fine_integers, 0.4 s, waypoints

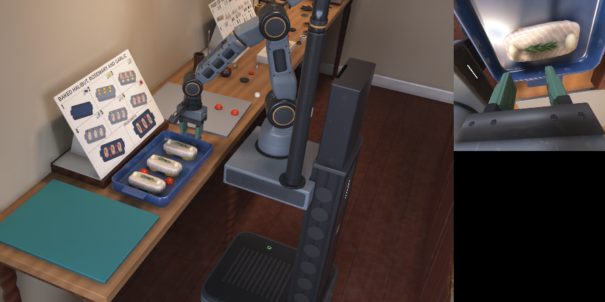R 338 144 971, 0 1 -100, 100 1 0, 49. Base. Camera -406 1572 1993, 32 -76 -56, -90 -43 6
33750,14365,97109,-22109,-22255,-87,4887,0,0,0

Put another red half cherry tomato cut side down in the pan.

33510,-1076,96983,-22151,-22307,-10,4887,-3,2,5
